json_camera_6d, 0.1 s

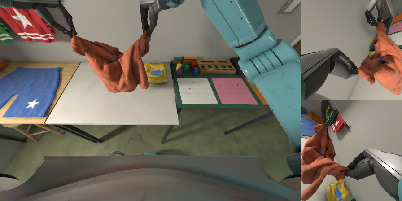R -13 -258 376, -15 35 93, -59 -78 19, 0, tips 16 36 125, 22 51 126, 7 51 126. L -293 -254 372, 15 34 93, -57 80 -20, 0, tips 16 -37 125, 21 -52 126, 4 -48 125. Base. Head 0 57. Camera 1403, 0 -54 -84
{"right": {"position": [-0.013, -0.258, 0.376], "rotation": [-0.790, 0.519, -0.326, -0.593, -0.782, 0.193], "gripper": 0.000, "thumb": [0.016, 0.036, 0.125], "index": [0.022, 0.051, 0.126], "middle": [0.007, 0.051, 0.126]}, "left": {"position": [-0.293, -0.254, 0.372], "rotation": [0.811, 0.494, -0.314, -0.565, 0.799, -0.204], "gripper": 0.000, "thumb": [0.016, -0.037, 0.125], "index": [0.021, -0.052, 0.126], "middle": [0.004, -0.048, 0.125]}, "base": [0.000, 0.000, 0.000], "head": [0.000, 1.000]}

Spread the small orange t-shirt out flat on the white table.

{"right": {"position": [-0.013, -0.270, 0.358], "rotation": [-0.790, 0.519, -0.326, -0.593, -0.782, 0.192], "gripper": 0.000, "thumb": [0.019, 0.073, 0.107], "index": [0.017, 0.025, 0.113], "middle": [0.005, 0.038, 0.119]}, "left": {"position": [-0.293, -0.266, 0.354], "rotation": [0.811, 0.494, -0.313, -0.565, 0.800, -0.203], "gripper": 0.000, "thumb": [0.020, -0.075, 0.107], "index": [0.019, -0.028, 0.114], "middle": [0.005, -0.037, 0.119]}, "base": [0.000, 0.000, 0.000], "head": [-0.003, 1.000]}
